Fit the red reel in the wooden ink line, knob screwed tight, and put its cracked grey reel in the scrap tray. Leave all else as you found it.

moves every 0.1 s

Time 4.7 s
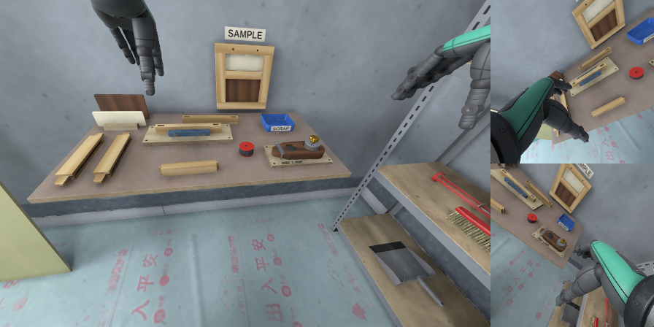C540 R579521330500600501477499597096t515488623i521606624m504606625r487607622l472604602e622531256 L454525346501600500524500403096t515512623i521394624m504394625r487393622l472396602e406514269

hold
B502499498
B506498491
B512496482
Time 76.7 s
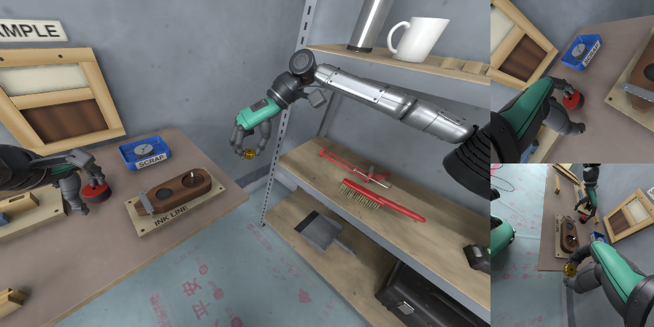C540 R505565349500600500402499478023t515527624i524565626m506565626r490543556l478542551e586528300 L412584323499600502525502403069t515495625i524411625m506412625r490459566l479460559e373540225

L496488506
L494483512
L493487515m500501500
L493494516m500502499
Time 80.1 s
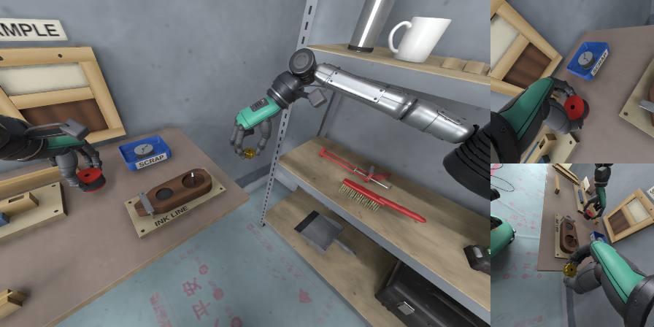C540 R505565349500600500402500478023t515527624i524565626m506565626r490543556l478542551e587528300 L409576331500600501521501402047t515485624i524423625m506424625r490460560l479460554e375538232

L537464505500509500500r500499497l500500498
L551478507500510501500
L558491508499511501500r499499498l500499498e515498533
L561498508500512500500e518499534
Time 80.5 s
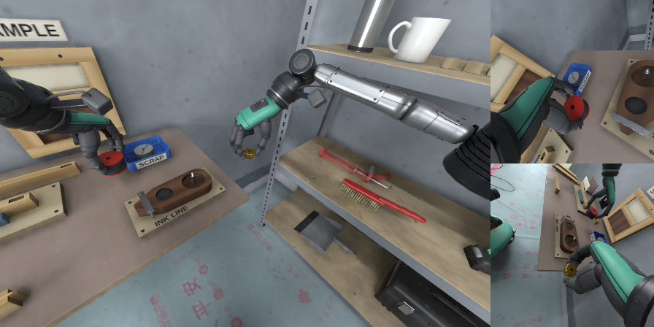C540 R505565349500600500402500478023t515527624i524565626m506565626r490543556l478542551e587528300 L428566334499600500508500400047t515485624i524423625m506424625r490459557l479459552e380536243

L562499508500513500500e520500533
L561500507500512500500r500499499e523500533
L560500507500511500500e526500533
L554501507500510499500e525501529
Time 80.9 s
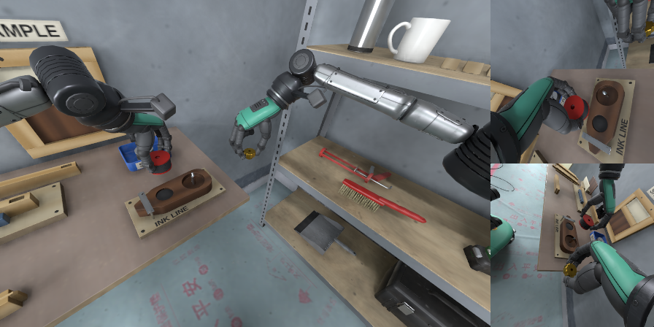C540 R505565349500600500402500478023t515527624i524565626m506565626r490543556l478542551e587528300 L453566337499600500490500400047t515485624i524423625m506424625r490458556l478459551e389536257

L546503506501508499500e522501523
L531508504501505500500
L518511502
L508509500500501499500
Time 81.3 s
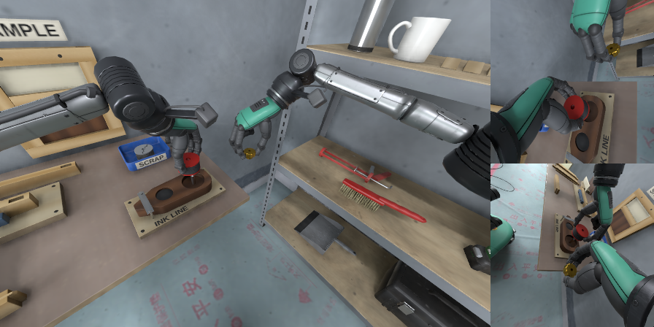C540 R505565349500600500402500478023t515527624i524565626m506565626r490543556l478542551e587528300 L467569339499600500482500402047t515485624i524423625m506424625r490458556l478459551e397537264

hold
hold
hold
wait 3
L500501500
